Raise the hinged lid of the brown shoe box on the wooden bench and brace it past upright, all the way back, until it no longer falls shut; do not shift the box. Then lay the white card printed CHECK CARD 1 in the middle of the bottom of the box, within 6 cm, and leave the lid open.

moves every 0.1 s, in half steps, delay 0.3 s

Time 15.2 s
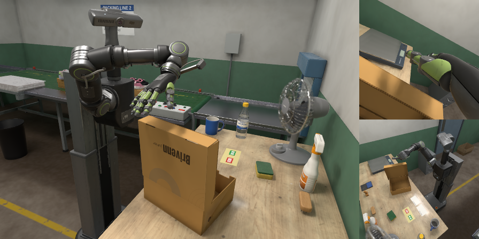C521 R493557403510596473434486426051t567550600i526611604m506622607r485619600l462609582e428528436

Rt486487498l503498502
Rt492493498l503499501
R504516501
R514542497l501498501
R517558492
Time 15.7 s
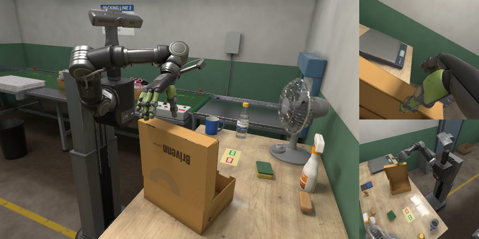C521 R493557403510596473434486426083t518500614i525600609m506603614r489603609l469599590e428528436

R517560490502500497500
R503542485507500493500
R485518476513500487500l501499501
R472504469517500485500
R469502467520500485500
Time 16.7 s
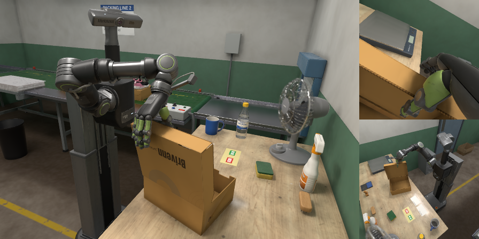C521 R489572392526596492434512426083t516498613i525600609m506603614r489602610l471596591e418538426

R465522459526500479500
R462528455530500477500e465566474
R462534455530500477500e472576474
R466538458530500477500e477574480
R467542459530500477500e479564488
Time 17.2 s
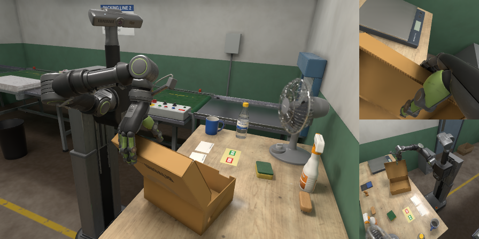C521 R481577382542590513438539431083t516498613i525600609m506603614r489602610l471596592e408551420

R470544463527502477500e484554492
R474544468526502479500l500502499
R478540475522500481500
R485530483517500485500
R488522489512500489500
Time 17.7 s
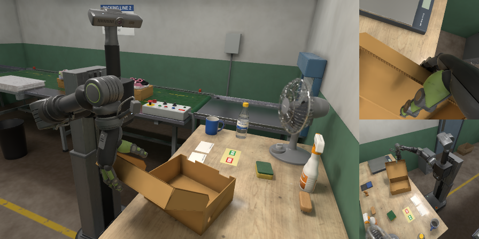C521 R473588371559573535449567446083t516498613i525600609m506603614r489602610l471597591e403566417

R491518492510500492500
R493520493510500492500
R493520493510502492500
R493520493510500492500r500498501
R493520493510500492500r500497501
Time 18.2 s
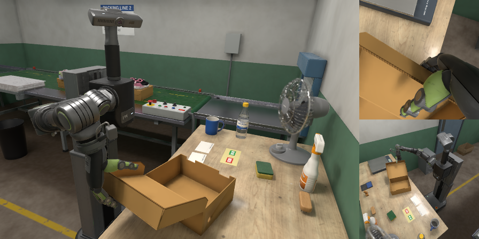C521 R470595367566561544457579456083t516498613i525600609m506603614r489602610l471598591e402569417

R483510486509500494500r500499500
R467494478r500501500
R457482471
R455480470r499500500
R466484479r499500500
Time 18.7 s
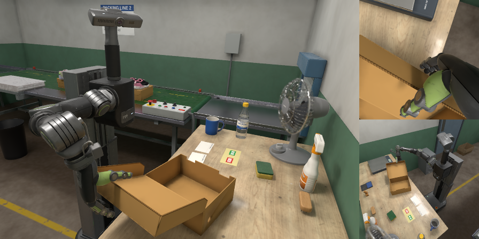C521 R466598363569553549462585463083t516498613i525600609m506603614r489601610l471598590e402569417

R486492493
Rr500501500
hold
hold
R499470502496496499500
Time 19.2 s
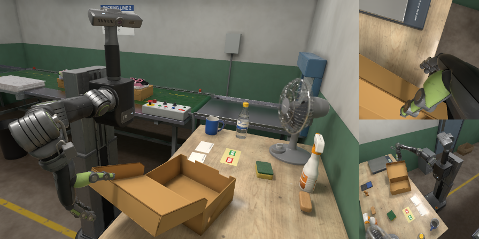C521 R459595358569553549462584462083t516498613i525600609m506603614r488602610l471598590e404566417

R498426499491488496500
R508400510483480493500
R524406528478476493500
R539428546477472492500
R547450558478470490500
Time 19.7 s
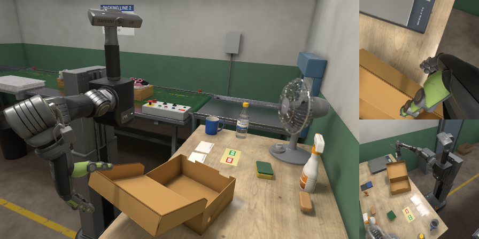C521 R459582358567555550467582454083t516498613i525600609m506603614r488602610l471598590e407561417

R552466566478470490500
R554472567478472490500
R551478568478472490500
R547484570478470490500
R544490571478470490500
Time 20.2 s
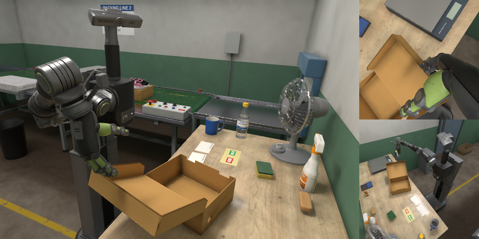C521 R472569375557561554491570430083t516498613i525600609m506603614r488602610l471598590e402564418

R540496570478470490500
R535500569478470490500
R535504569478470490500
R532508570478472490500
R531512572478470490500
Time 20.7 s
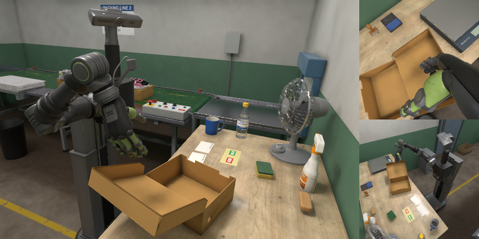C521 R483568393548569555518553417083t516498613i525600609m506603614r488602610l471598590e399570418

R531510572478470490500
R531510572477470492500
R532512570477472492500
R532514570478472490500e493502500
R534516571480472491500
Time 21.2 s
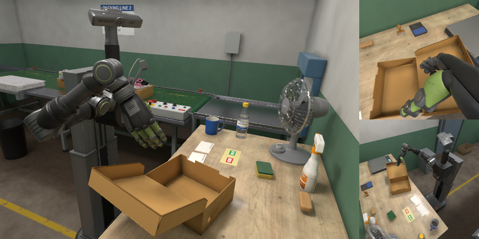C521 R490570410540576551542535416083t516498613i525600609m506603614r488602610l471598590e398575418

R537520573477470492500
R542522574478470490500
R545528573478470490500
R549534574478472490500
R555540576478472490500
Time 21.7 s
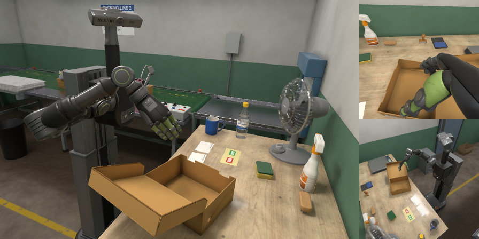C521 R499576428534583545566513426083t516498613i525600609m506603614r488602610l471598590e398574418

R558542575478472490500
R560544576478472490500
R560546579478472490500
R558546578478472490500e565456500
R553546579478472490500
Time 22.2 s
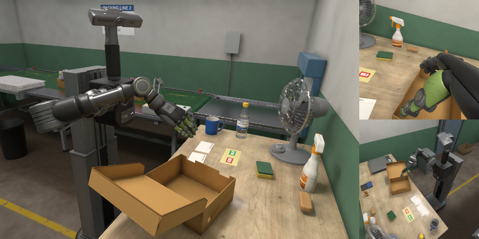C521 R515588450531589534585491448083t516498613i525600609m506603614r488602610l471598590e406564417

R545548581478474490500
R533548583480476491500
R527550586481476492500
R519548583484478492500
R511548580486482493500
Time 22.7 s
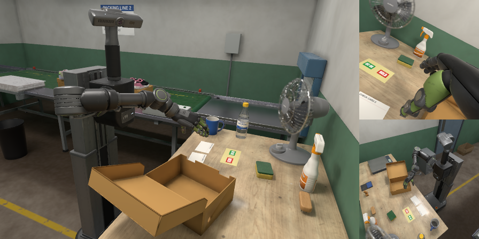C521 R526600469530592524593477471083t516498613i525600609m506603614r488602610l471598590e425552419

R507548579486482493500
R506548581486482493500e576512527
R504546580487484494500e574518530
R503548582487482494500e575520539
R503548582486482493500e574520545
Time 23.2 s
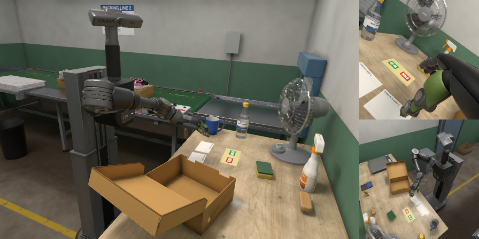C521 R528613490532593517595469493083t516498613i525600609m506603614r488602610l471598590e444551425

R503548582486482493500e572522551
R503548582486482493500e567526555
R501546580487482494500e560528557
R500536560491486496500
R500516529
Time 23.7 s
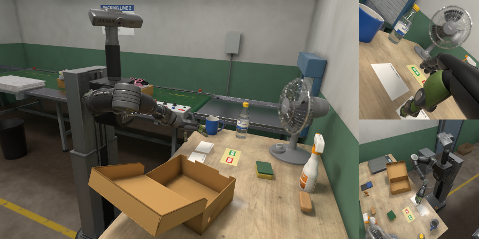C521 R529626511535593510592464512083t516498613i525600609m506603614r488602610l471598590e464557438

hold
hold
hold
R499500502498500499500
R500500500
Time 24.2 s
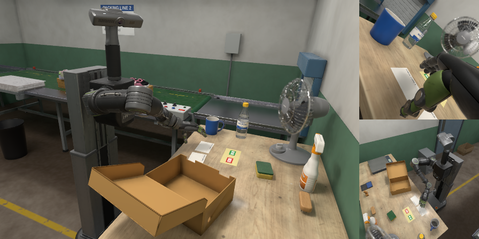C521 R529630519536593509591463520083t516498613i525600609m506603614r488602610l471598590e469559444

hold
hold
hold
Rt503500500i500499501m500502500r500502499l499501500
Rt516511500i501511495m500513496r498506497l496504498
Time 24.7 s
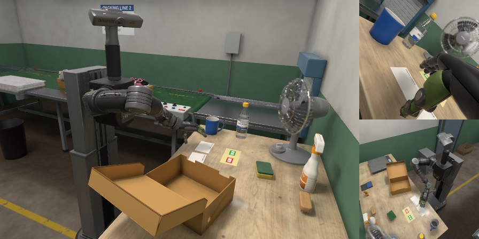C521 R530631519537593508591462520083t516498613i525600609m506603614r488602610l471598590e469559444

Rt517521501i501509496
Rt516525501i501505498m500513495
Rt515519499i501505497m500511494r499506497l498504497
Rt513523496i501505497l499504497
Rt511524494
Rt509524492i500505497r500505497l499503497
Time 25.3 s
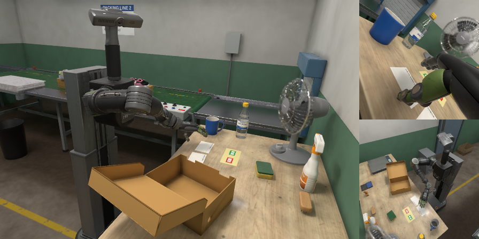C521 R530631519537593508591462520076t536520614i526607607m506618609r487605609l467602588e469559444

Rt507523491i500505497r500505497
Rt505523489i500505497r500505497
Rt503521489i501505497r499505497l499503498
Rt503515491i501505497r499505497
Rt505508493i501505497r499505497l500501499
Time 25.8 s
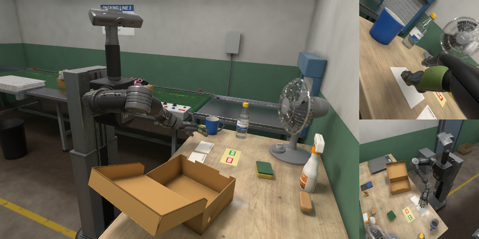C521 R530631519537593508591462520047t551552604i526609606m506623605r486607608l466604586e469559444

Rt506504495i500505497r500505497l500501499
Rt506502496i500505497r500505497
R499498502t506502495i500505497r500505497
Rt506502495r500505497
Rt506502495r500505497
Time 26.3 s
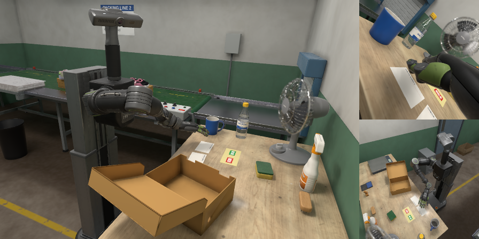C521 R530631519537593508591462520035t558567593i527615602m506623605r486610607l466606585e469559444

R499500502t505502494r500505497
Rt505503494r500505497
Rt504503494r499505497
R499514502t504503494r499505497
R497542501501500496500t504503494
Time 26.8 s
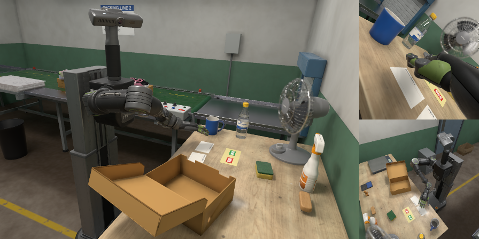C521 R530631519537593508591462520033t566571585i527618601m506623605r486614604l466605585e469559444

R496564499502500494500t504503494
R496570499502500494500t503503494r500501499
R496560499502502494500t503503493e510554507
R497548501t503503493e507544507
R499536502t502503493r500503498e505530503
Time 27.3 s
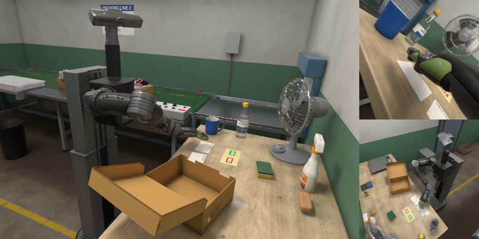C521 R529642519540591509589459519029t573575576i527618601m506623605r485618601l466605585e472568445

R499530502t502503493
R497522501
R500510500t500502497r500501499
R493504503m499499501
R482502509m499497503
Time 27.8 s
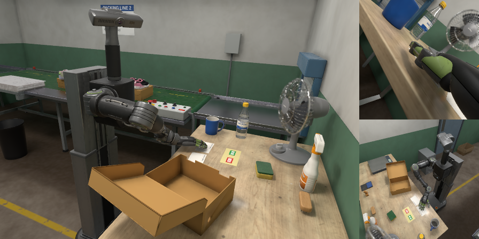C521 R529652519541591509589458518025t576579566i527618601m506624605r485619600l466605585e473576447

R467502516m499495504
R454502522i501502498
R444502525i501504497m500492505
R442502526i500501499m501490505
R442502526m502491505e505516511
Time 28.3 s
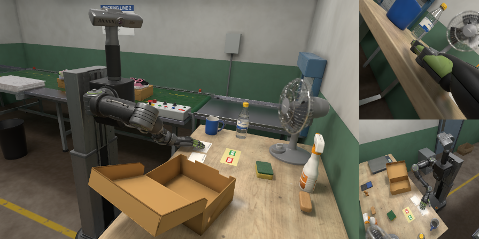C521 R523652521542590509588457518025t575581565i527618600m505625605r485619600l466605585e473577448

R442504526i500498501m504493503e505520513
R448504523e505518513
R462504518t501500500i500499501m504496502
R474504514m502495502
R483504508m500496502
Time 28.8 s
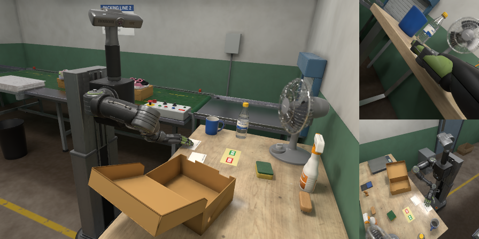C521 R509652527542590509588457518023t575581565i527618600m507623606r485619600l466605585e475581451

R491496503t500499500m497496502
R496482502m495496502
R499468502m494496503
R500456500t499500500m497500500
R500464500m501503499
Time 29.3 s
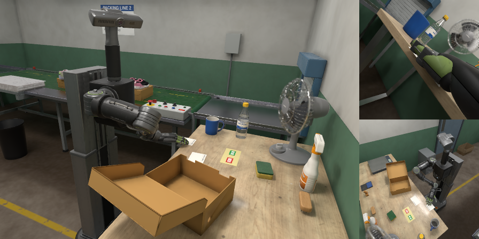C521 R504649529542591509589458518023t576580565i527618600m505620607r485619600l466605585e475581452

R501480503
hold
Rm501501499
hold
R501500503501500491500t502487514i498478511m501474508r503472511l505489508
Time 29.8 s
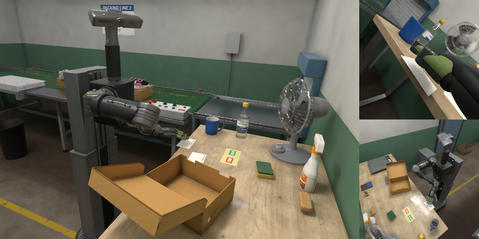C521 R505644529541591509589458518024t575580565i527618600m505622607r485619600l466605585e475577451

R503500509505500479500t495472529i498473512m501469508r503466511l506485509
R503500517506500470500t479461539i498475510m501472506r503469508l505486508
R504498519506500466500t455459537m501484501r501481502l504492504e509536533
R502498518507500464500t444468524i500491502m500487501r501487500l504492503
R503500517507500464500i500492501m500487500r500494500l504492503
R503500517506500466500t476491502i500491501m500488500r500495500l504493503
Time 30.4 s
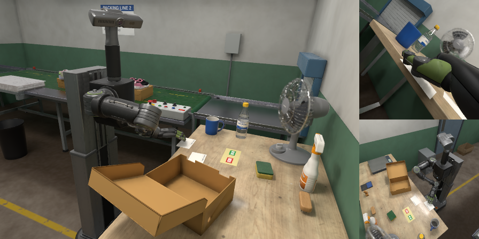C521 R505643531555583512581444517025t567551596i525592612m506593614r488587611l468591594e477582456

R505500518506500466500t492494500i500490501m500495500r500497500l503492502
R504500515506500473500t498497500m500495500r500497500l503493502
Rt499497500m500499500r500499500l502497501
Rt500508498i500501500m500496499r500499500l501499500
R498500499500500500500t500501500i500498500m500498500
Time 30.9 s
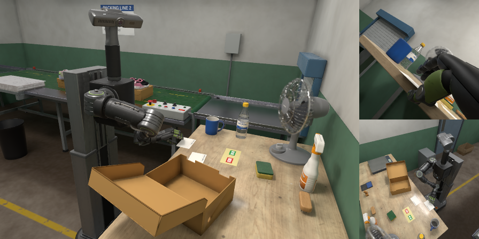C521 R507643536578560516559420513038t517525614i525580614m506578614r489577611l471578598e478590466

Rt500506499i500497500
Rt501513497i499490500m500496500
R506502499t500503500i500496500m500496500r500495500l500495501
R513506495t500501501i500496500m500495500l500494501
R520510492t499498502i501497500m500496500r500495500
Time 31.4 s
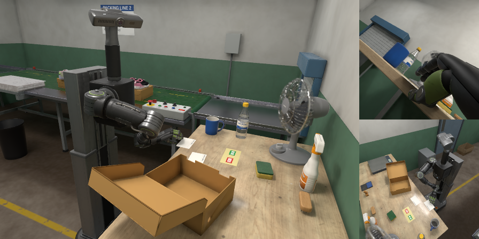C521 R507642536580557517556418512031t516528613i525576614m506575614r489575611l473574599e478591466

R521508490t500501501i500496500m500495500r500495500l500496500
R520504492t500504500i500495499m500495500r500495500l500495500
R519502493t500505500i500495499m500495500r500495500l499495500
R513500495t500505500i500497500m500495500r500495500l499495500
Rt500505500i500501500m500495500r500495500l500495500
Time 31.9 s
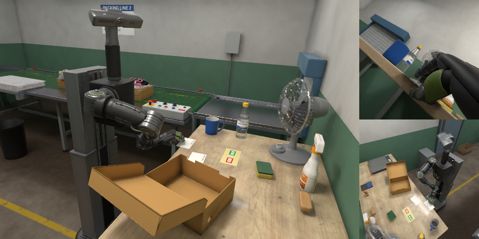C521 R511644534580558517556418512019t516533614i525569614m506568614r489569611l473565599e478590465

Rt500506500i500501500m500495500r500495500l500495499
Rt500506500i500499500m500495500r500495500
Rt500501500i500501501m500500499r500495500
Rt500500499r500495500
Ri500496500m500499499r500499500
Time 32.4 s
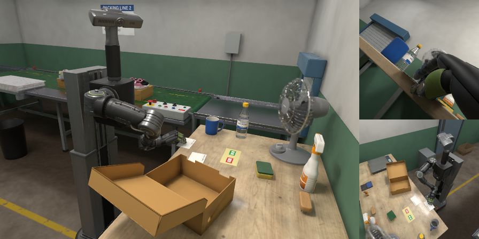C521 R514644533580558517556418512009t516539614i525566613m506562615r489562611l472557599e478589464

Ri500495499
Ri500495499m500501500
Rl500502501
R502494501
R503486499t500502499i500502500r500498499
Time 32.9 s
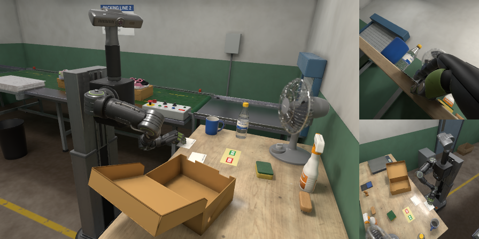C521 R514644533580557517556418512007t516538613i525561612m507562614r489560612l472557598e478589464

R503480499t501513495i499496499m500497499r500497499
R504476498t502519492i499493498m500495498r500497499
R506476499t502514495i499494499m500496499r500499500
R507478497i500493498r500498499
R508478498t502511495i499491497m500497499r500497499
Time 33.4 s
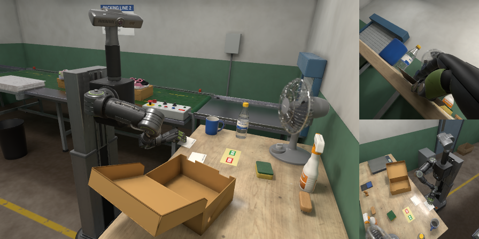C521 R514641533580558517556418512000t517545611i524560612m506561613r489558611l472559599e478587463

R512476496t502514493i499491497m500496498r500496499
R513470495t503516492
R516462494t503519492i499491497m499496499l501498500
R513466495r500495498
Rt504520492
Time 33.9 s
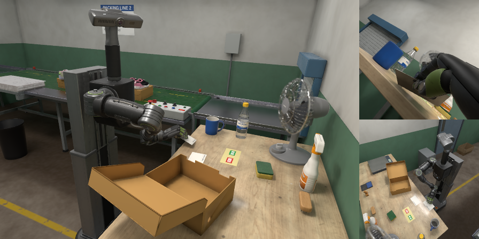C521 R517634532580558517556418512000t516546611i524557611m507559612r489558611l472559599e478581460

Rt504520491i499489496m500496499l500499500
Rt504520490
Rt504521489i499487495m500495498
R519484493498502506500
R551454479495506521500t504522489
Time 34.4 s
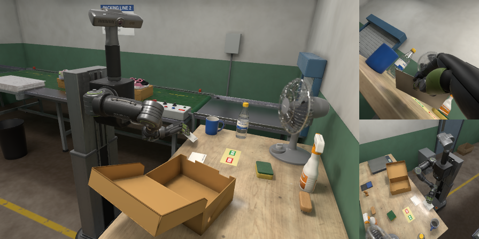C521 R519630531580558517556418512000t516547611i524559612m506558613r489557611l472556599e478578458

R570430468494510530500t505524487i498487495m500495498e474428442
R567420461496512531500t505526486m500494498e468430444
R557416454497514529500e464432454
R546410449499518526500i498486495e461434462
R536412447500520522500e461442472
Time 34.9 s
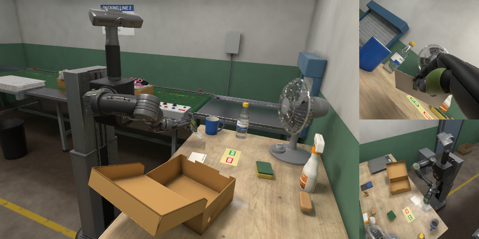C521 R531619525569572510571430510000t516547611i524558612m506558613r489557611l472556599e474565449

R534410443500522522500e462446477
R527416439500524522500e463454480
R520424431499524519500e465462481
R509438419502526516500e462474474
R497454408501526513500e457484467
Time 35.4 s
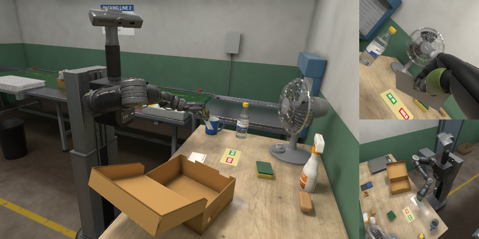C521 R541596510553585499585447495000t515547611i521558611m506558614r489556611l472556599e463550441

R485472401501524510500
R476488397501524506500
R471498396501524506500
R469500399501524506500
R470500401501522506500e444520462
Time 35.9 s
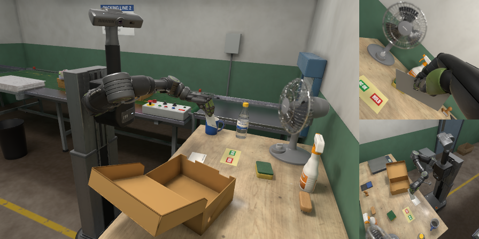C521 R539585485542590489587457475000t515547611i521558611m506558614r489556611l472556599e451547432

R470498401501522503500
R472500399501522503500t506525486i502485494m499494496
R470498398502524504500
R470500401501524506500
R472498399499524504500t506523487i502483493
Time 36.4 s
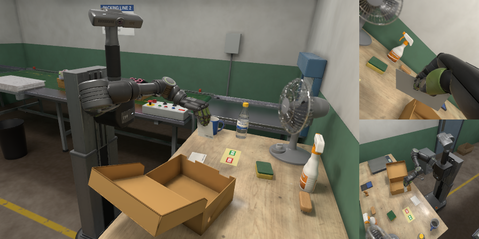C521 R532585457536592483581460457000t515547611i521559612m506558613r489556610l472556599e435551422

R470502401499522504500
R470506401502522504500
R477522409502520504500t505523488i503482493
R484546427501516503500
R492568447499512502500
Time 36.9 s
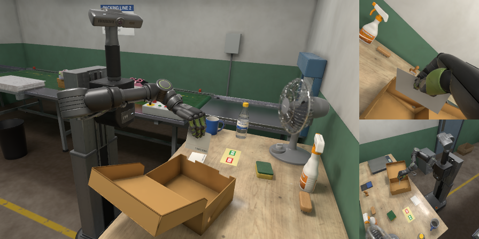C521 R524586429528593478572464440000t516548611i520560612m505558613r489555610l472556599e421557417

R500582468499506502500e499530494
R506588484i500483494
R507588493
R507578497
R503564499
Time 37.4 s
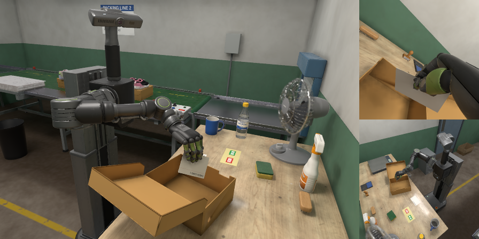C521 R522604416524594476567466434000t516548611i523560612m506558613r489556610l472556599e419564416

R502552501i499485494r499496498
R499538502
R501524503
R501510503i502482493r500498499
Ri502481493r500499500
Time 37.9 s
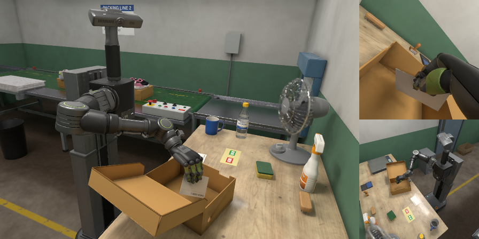C521 R523621415524594476567466434000t515548611i521560612m506558613r488555610l472556599e422567415

hold
Ri501483493
R497502505502500501500t501513495i498492498m500497499r500498499
R492508509504500505500t499501499i498501500m499500500r500499499
R488514514506500506500t500500499i501503501m500501500r500500499l500501500
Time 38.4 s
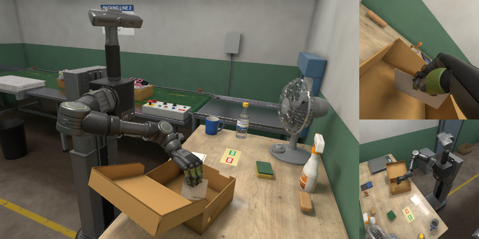C521 R523623415524594476567466434000t516547612i525558612m506558613r488557611l472556599e422567415

R488516514506500506500t500500499i499504501m500502500r500501500l500502500
R488516514506500506500t500500499i499504501m500503500r500502500l500503500
R488518514506500506500t500499500i499504501m500503500r500503500l500505501
R489518512507500507500t500487501i500510501m500510500r500510501l499513501
R491520510507500507500t501477501i501518501m501513501r500515501l498521500
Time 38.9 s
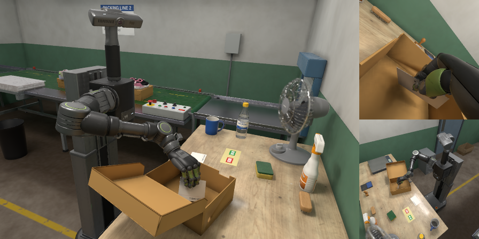C521 R520626417520596480569472433000t515545611i522562612m505560613r488558610l473556598e422568415

R493520510507500507500t501475502i503520501m501516502r501519501l499518499
R494520508507500507500t500483501i503513500m501512501l500512499
R496522507507500507500t500492501i502506500r501509500
R496522507507500507500t500498500i501501500r500504500l500506499
R496522507507500507500l499506499
